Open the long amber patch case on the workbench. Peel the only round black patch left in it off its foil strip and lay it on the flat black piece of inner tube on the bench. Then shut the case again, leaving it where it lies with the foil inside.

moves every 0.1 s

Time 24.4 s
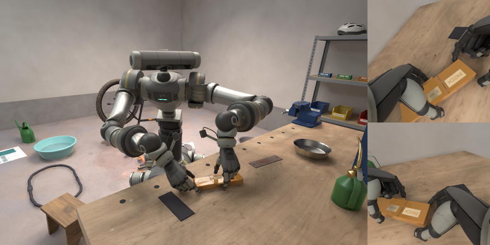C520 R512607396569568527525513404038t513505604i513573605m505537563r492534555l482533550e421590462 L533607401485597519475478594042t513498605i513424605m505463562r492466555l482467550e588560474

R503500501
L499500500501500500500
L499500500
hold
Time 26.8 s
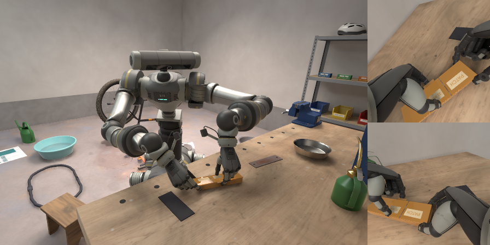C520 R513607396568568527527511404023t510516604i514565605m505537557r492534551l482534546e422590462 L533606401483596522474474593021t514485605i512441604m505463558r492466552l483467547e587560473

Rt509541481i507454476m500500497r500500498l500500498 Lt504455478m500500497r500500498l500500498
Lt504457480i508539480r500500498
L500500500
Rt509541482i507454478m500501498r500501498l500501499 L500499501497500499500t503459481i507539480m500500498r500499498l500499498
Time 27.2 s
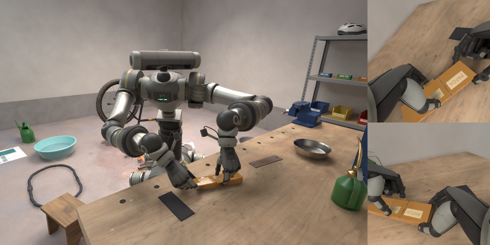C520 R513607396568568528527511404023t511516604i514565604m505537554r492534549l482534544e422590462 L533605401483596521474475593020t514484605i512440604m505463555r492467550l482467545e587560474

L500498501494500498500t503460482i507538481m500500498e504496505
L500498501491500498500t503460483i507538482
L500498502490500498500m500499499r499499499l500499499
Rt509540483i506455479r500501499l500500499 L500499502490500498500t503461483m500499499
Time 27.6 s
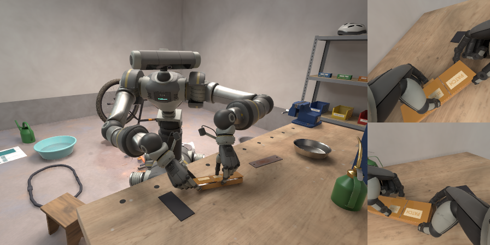C520 R513607396568568527527511404024t511515604i513565604m505538553r492535548l482535543e422589463 L533605401486599510473487595020t514483604i513440605m505463553r492465548l482465543e589559476

L500498501490500498500
Rt509539483i506456480 L500497502489501498500t503463485i507538482r500499499
L500498502488501497500
L499498503488500497500t503467486i506534484r500499499
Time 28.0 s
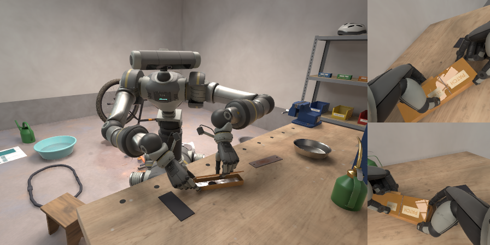C520 R512607396568568527527511404024t513516604i513567604m505538553r492535547l482535543e422589463 L534603401491599494473504596005t515478604i515459599m506462552r492464547l482465543e592559479

Rt507541482i508454478r499501500 L498500503490500497500t501471489i502511497
L498503501494500498500t500482494i500502501
Rt506538483i509452477 Lt499489498i499498503
Lt499494499i498497502
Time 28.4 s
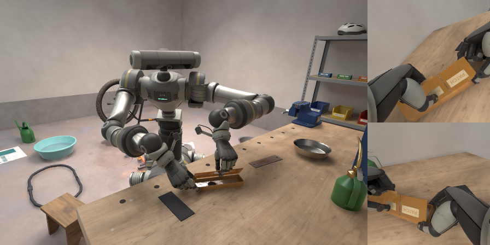C520 R512607396568568527527511404023t513517604i511568604m505538553r491536547l481535543e422590463 L533602402493599486473511596004t514474603i514455603m506462553r491464547l482465543e593560481

Lt499496500i499496502
Lt499498500i499497501
Lt499499500i500498501m500501501r500500501l500500501
Lt499500500i500499500m500501502r500501502l500501502
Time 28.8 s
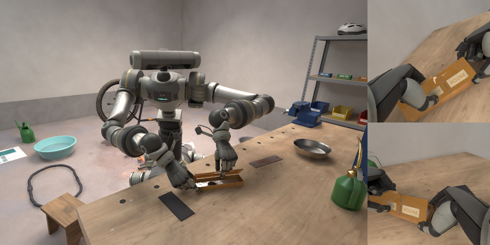C520 R512607396568568527527511404023t513517604i511568604m505538553r491536547l481535543e422590463 L533602402493599486473511596008t514476604i513449605m506462554r491464547l482465543e593560481

Lm500501503r500501503l500501503
Lt499500500m500501503r500501503
Lt499501500i499500500m500501503l501501502
Lt499502500r500500502
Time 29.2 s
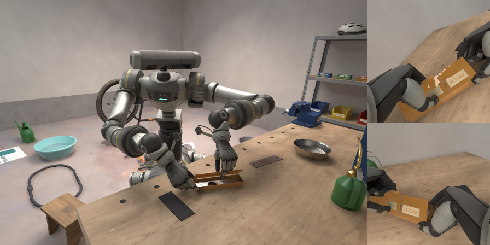C520 R512607396568568527527511404023t513517604i511568604m505538553r491536547l481535543e422590463 L533602402493599486473512596008t514476603i513448605m506463557r492465551l482466546e593560481

Lt499502501m499500502r500500502l501500502
Li500501500m499500502
Lm499500502
Ll500500501
Rt503523494i505470493 Lm500500501
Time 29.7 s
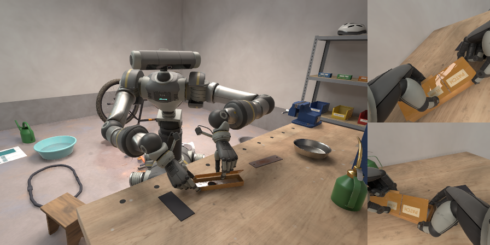C520 R512607396568568527527511404023t513517604i511567604m505538553r491536547l481535543e422590463 L533602402493599486473512596011t514478604i513445605m505464558r492465553l482466548e592560481

Rt500502500i500497500 Li500501500m500500499l500500499
Rt500499500i500501500 L499503500i500500499l500500499
Lt500501500i500499500
hold
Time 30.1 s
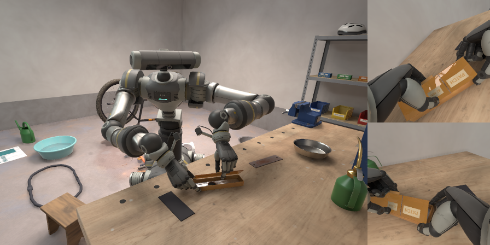C520 R513607396568568527527512404027t512515604i511570604m505538553r491536547l481535543e422589463 L533603402493599486473512596012t513479604i513445605m505464558r492465553l482466547e593560481

Rt501503500i501496501m500499507r501498506l501498505 Lt500502499i500498500
Rt502516497i503483499m500499508r501498507l501498506 Lt500506500i500496500
Rt503530492i504470494m500499505r500499504l501499504 Lt500510500i500491500m500500502r500500501l500500501
Rt506540484i506461486m500500498r500501499l500501499 Lt499512500i500491500m500500503r500500502
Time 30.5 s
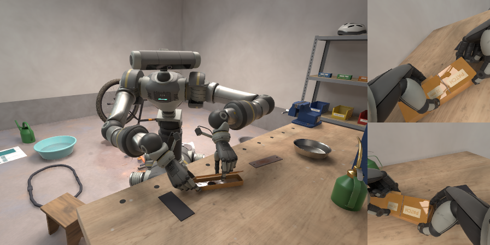C520 R513607396568568528527512404023t512516604i512567605m505537560r492534553l482533548e422589462 L533603402493599486473511596019t513484604i513440605m505464558r492465553l482466547e592560481

Rt505536486i505464488m500500497r500500498l501500498 Lt499510500i500493500m500500504
Rt503530490i504470492r500500498l500500498 Lt499502500m500499503l500500501
Rt502521494i504479496m500500497r500500498l500500498 Lt500497500i500499500r500500501l500500501
Rt501512498i503488499 L500499501
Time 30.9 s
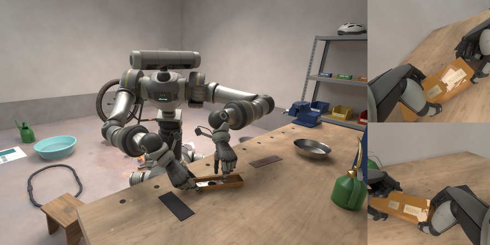C520 R513607396568568528527512404023t512517604i511568605m505537556r492535550l482533545e422589462 L533603402493599486473511596030t513491604i513434605m505463562r492465554l482467549e592560481

Rt500505499i502494500r500500498l500501498 L499497503501500500500r500501501
R500501500499500500500t500504500i500495500m500501499r500501498 L499495504l501500501
R499501500498500500500m500501501r500501500l500501500 L499494505501500501500
R499502501497500499500t501507499i500493499m500500502r500500501l500500501 L500494505502500501500
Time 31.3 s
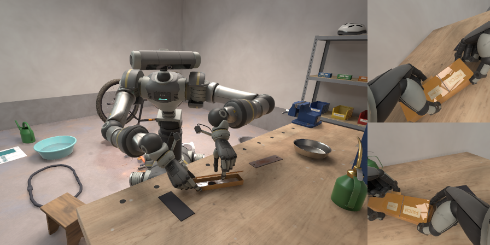C520 R513607396568568527527510404025t512515605i512568605m505537554r492535548l482534543e422590463 L533601403492599487473510596027t513488604i513434605m505463562r492466556l482467550e593559481

R499503501496500499500t502511498i501489499m500500501 L499494505l500501500
R499503500496500499500t502512498m500500499r500500499 L499494505501500500500
R500503500496500499500t501513498i501487499l500501499 L499494505502500500500
R500503500497500499500t500516497i501484498m500500498 L499494505504500501500
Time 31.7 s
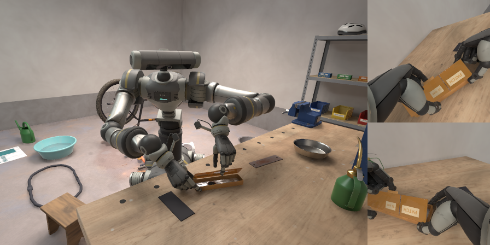C520 R512608396570568523527504404024t514516605i513568605m505537554r492535548l482534544e420592464 L532598406492599490473507596027t513488604i513434605m505463562r492466555l482467550e593558482

Rt500519496i501481497r499501499 L498493507506500501500
R500503500t500521495i502479496 L498492509508500502500
Rt500522494i502478495 L497494512508500502500
Rt500523494i502477495 L497497516506500501500
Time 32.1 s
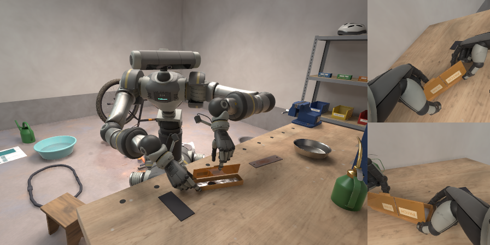C520 R512608396570568522528502404024t514516604i513567605m505537553r491536547l481535543e420592464 L531595410489599500473497596028t513488604i513433605m505463562r492467555l482467550e593557481

Rt500522494i502478495r500500499 L496500518
Rt500521495i502479496m500501499 L496500516i500501500
Rt501520495i502480496 L497497511
L499492504e501493501
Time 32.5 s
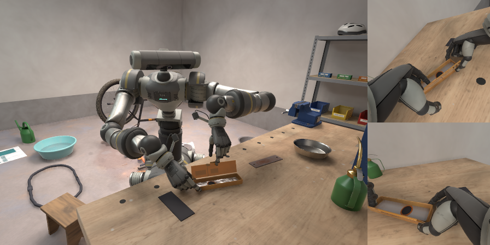C520 R512608396570568522528502404024t512517604i513568605m505538553r491536547l481535543e420592464 L529595416488599503473494596028t513488604i513432605m505463562r492467555l482467550e594557483

Rt501519495 L501485498
Rt502520495 L501484496i500502500
L500491497
hold
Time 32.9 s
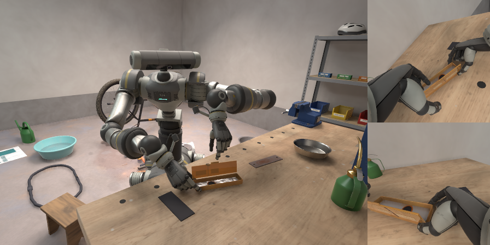C520 R512608396570568522528502404024t513517604i513568605m505538552r491536547l481535543e420592464 L529589416488599503473494596027t513488604i513434605m505463562r492467555l482467550e594554483

hold
Li500499500
hold
Lt500504501i500493501
Lt500512501i500486500
Lt500519500i500481499
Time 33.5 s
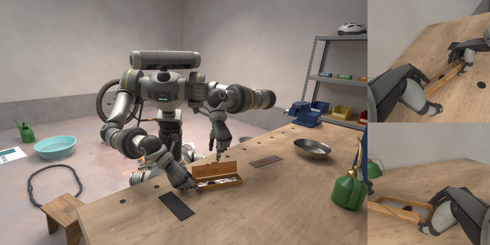C520 R512608396570568522528502404024t513517604i513568605m505538552r491536547l481535543e420592464 L529589416488599503473494596039t513495605i513424606m505463562r492467555l482467550e594554482

Rt502519496 Lt500518499i500483498
Lt500512498
hold
hold
hold
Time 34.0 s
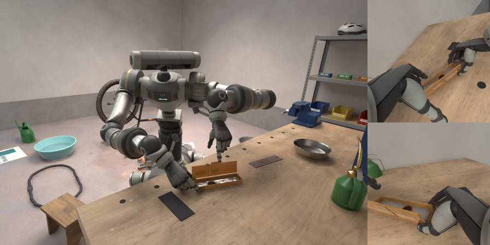C520 R512608396570568522528502404024t513516604i513567605m505538552r491536547l481535543e420592464 L529589416488599503473494596060t513510603i513413604m505463562r492467555l482467550e594554482

Rt501511498i500489499 L499498496499511499500t500497501i500503501
Rt500501500i500499500 L497496492498522498500t500494501i500507500
Rt500499500i500501500 L496495490497525498500t500491500i500510496
L496496490497525497500t500490495i500510491
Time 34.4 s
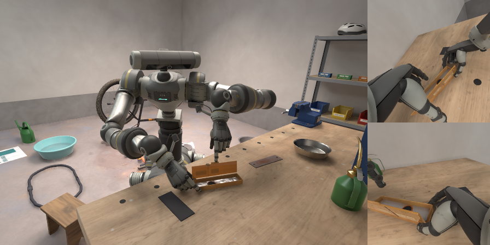C520 R512608396570568522528502404026t513515605i513569605m505538552r491536547l481535543e420592464 L528588413492600503499497600051t513505604i513421605m505463562r492467555l482467550e595554484

Rt500499500i500501500 L497497491497525497500t500489489i500509487
Rt500499500 L497498491497525498500t500489487i501509490
Rt500496500i500504500 L497501491497525498500t500490490i500503494
Rt500492500i500506500m500499504r500499504l500499503 L497504491497526497500t499496495i500504498
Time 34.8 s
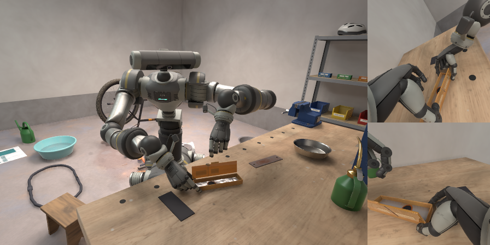C520 R512609396570568522527503404029t513513605i513571605m505538552r491536547l481535543e420592464 L527587409497600500536501593031t513491592i513432592m505463562r492467555l482467550e595555484

R496499499i500504500m500499505r500499503 L498506491497526497500t500497499e498500497
R492497498i500501500m500498507r500498506l501498504 L498507491497525498500t500495500i501508499m500500499r500500499e497500495
R490496498i500498500m500499506r500500503l501500502 L498508491497525497500t500498500i500501500m500501500r500499500
R491497498500499500500m500500505r500500503 L498511491497526497500
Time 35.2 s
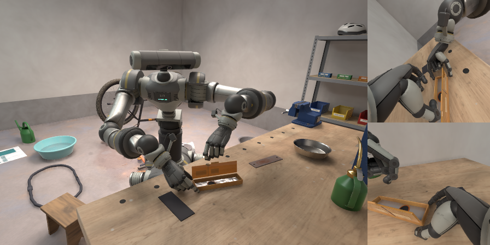C520 R510608395570568522527503404036t513506605i513574605m505536559r491534552l482533547e418592464 L526590405501600497569502572024t513486591i514437591m505463562r492466555l482467550e593556481

R492496497r500500502l500500501 L499510491497526497500m500500501
R491496498l500500501 L499509492497525497500
R490495498499501501500r500500502l500500501 L498510492497525497500r500501500
R491492497498502503500l500500501 L498510492497524498500
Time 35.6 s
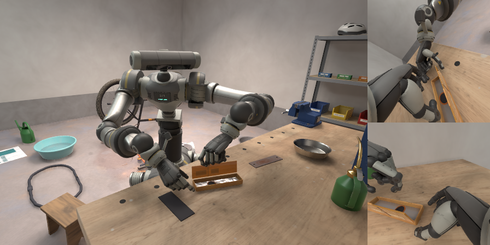C520 R506606394570569521528502404037t513506604i513573605m505537562r491534554l482534548e415591464 L526594401503600492591501541026t513487591i513434591m505463563r492466555l482467550e590558476

R493487497497504505500r500500501e496493499 L499506495498515499500
R493484498497505506500e496492498
R495489500498504504500
L500501500
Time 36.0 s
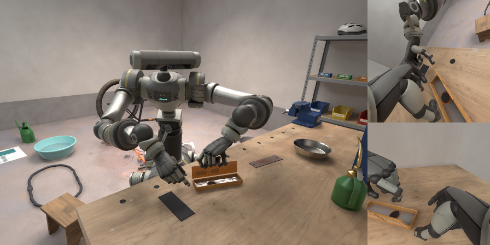C520 R503600393566574514522500402037t513506604i513573605m505537562r491534555l481534549e413588463 L526595400502599490596501528026t513487591i513434591m505463563r492467555l482468550e588559474

R500501499l501500501
hold
hold
Rl500499500
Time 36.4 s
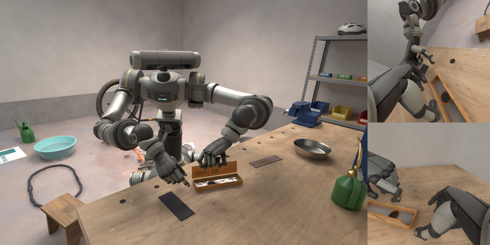C520 R503600393566574514521500402037t513506604i513573605m505537562r491534555l482534550e413588463 L526595400503599490596500528026t513487591i513434591m505463563r492467555l482468550e588559474

R502501499t500503500i500496500l500499500 L501504499
R505501499500499501500t500505500i500495500 L501510499
R505500499i500495500 L501514500500500499500
R503500500t500504500i500495500 L501516500
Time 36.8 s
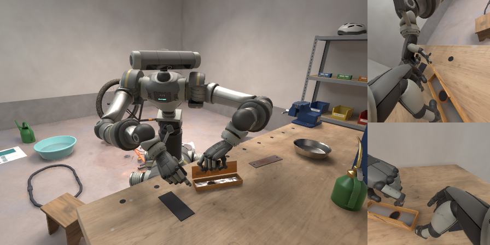C520 R504600393565575515522500403031t513510605i513568605m505537562r491534555l482533550e415588462 L526599399503599490596500528026t513487591i513434591m505463563r492467555l482468550e588561474

Rt499504500i499495500 L500515500
R500500500i499495500 L500515500e500502500
Rt500504500i500495500 L500514499e500501500
Rt500504500i500495500 L500513500
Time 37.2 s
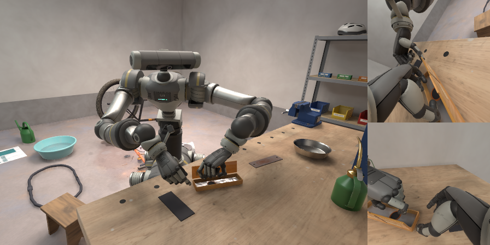C520 R504600393565575515522500403024t512513605i512563605m505537562r491534555l482533550e415588462 L526606399504599490596499528026t513487591i513434591m505463563r492467555l482468550e588562474

Rt500504500i500495500 L500512500
Rt500504500i500495500 L500510500
Rt500504500i500495500 L500508500
Rt500505500i500495500 L500506500
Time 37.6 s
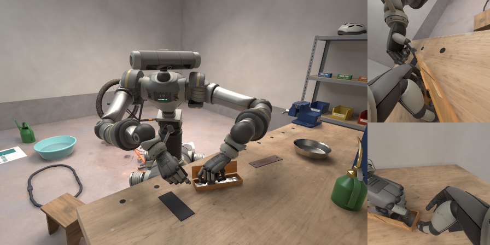C520 R504600393565575515522500403017t513518605i513557605m505537562r491534555l482533550e415588462 L526610399503599490596500528026t513487591i513434591m505463563r492467555l482468550e588564474

Rt500505500i500495500 L500504500
Rt500505500i501495500
R500501500t500505500i501495500
Rt500505500i501495500 Li500499501
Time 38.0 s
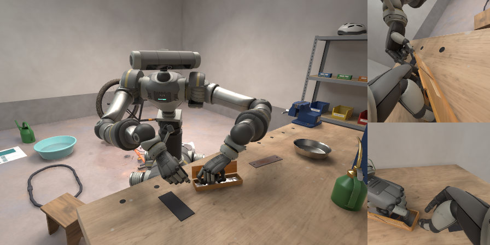C520 R504600393565575515522500403009t513523605i513552605m505537562r491534555l482533550e415588462 L526611399503599490596500528026t513487591i513434591m505463563r492467555l482468550e587564474

Rt500505500i500495500
Rt500505500i500495500 Li500500501
Rt500505500i501495500 Lt501496500i500504501
Rt500505500i501495500 Lt501495500
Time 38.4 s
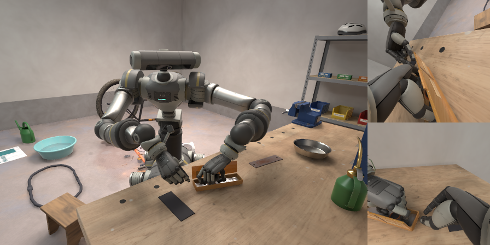C520 R504600393565575515522500403000t513529605i514546606m505537562r491534555l482533550e415588462 L526611399503599490596500528025t513487591i513435591m505463563r492467555l482468550e587564474

Rt500505500 Li501505501
Rt500505500 Li500504501
Rt500502499i500497499 Lt500504500i501505501
Rt500506498i500495498m500500499r500500499l500500499 Li501505501
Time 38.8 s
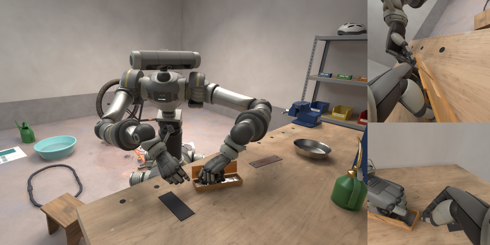C520 R504600393565575515522500403000t513533605i514542605m505537562r491534555l482533550e415588462 L526611399503599490596500528019t514484591i514441591m505463563r492467555l482468550e587564474

Rm500500497r500500498l500500498 Li501505501
Ri500497499 Li500505501
Rt500505499i500499500 Li500505501
Rm500500501l501500500 Li500504501
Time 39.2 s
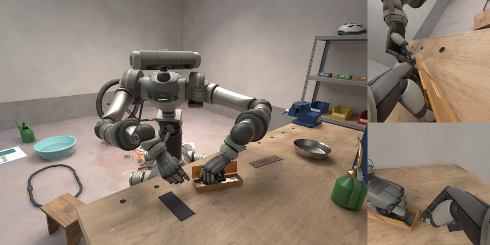C520 R504600393565575515522500403000t512532605i514541605m505537559r491534553l482533548e415588462 L526611399503599490596500528020t513487591i515447591m505463563r492467555l482468550e587564474

Rt501506498i501497499m500500501 Lt500498500i500501500
Rt501506498m500500499r500500499l501501499 Lt500494499i500502499m500500497r500499498l500499499
R504501501r500500498l500501499 Lr500500497l501500498
R509502502m500500498
